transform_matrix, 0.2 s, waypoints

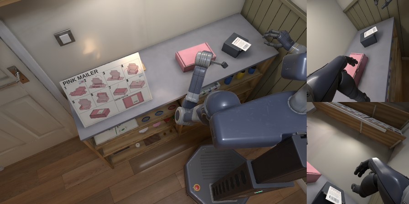R 604 -202 1033, 62 59 -52, 37 37 85, 26, tips 15 26 124, 23 67 125, 6 68 125, -10 40 66, -21 39 60. L 485 148 977, 7 -3 -100, -91 40 -7, 96, tips 15 12 123, 23 -106 124, 6 -106 125, -10 -40 66, -22 -39 60. Base. Camera -254 442 1961, 47 1 -88, -5 -100 -4
right matrix: -0.696 0.369 0.616 0.604 0.718 0.367 0.591 -0.202 -0.008 0.854 -0.520 1.033; gripper: 0.026; thumb: 0.015 0.026 0.124; index: 0.023 0.067 0.125; middle: 0.006 0.068 0.125; ring: -0.010 0.040 0.066; little: -0.021 0.039 0.060
left matrix: -0.401 -0.914 0.066 0.485 -0.916 0.400 -0.028 0.148 -0.001 -0.072 -0.997 0.977; gripper: 0.096; thumb: 0.015 0.012 0.123; index: 0.023 -0.106 0.124; middle: 0.006 -0.106 0.125; ring: -0.010 -0.040 0.066; little: -0.022 -0.039 0.060
base: 0.000 0.000 0.000

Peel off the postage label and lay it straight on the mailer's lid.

right matrix: -0.696 0.334 0.636 0.611 0.718 0.333 0.611 -0.196 -0.008 0.881 -0.472 0.985
left matrix: -0.401 -0.914 0.065 0.486 -0.916 0.400 -0.027 0.148 -0.001 -0.071 -0.997 0.977; thumb: 0.015 0.013 0.122; little: -0.021 -0.039 0.060
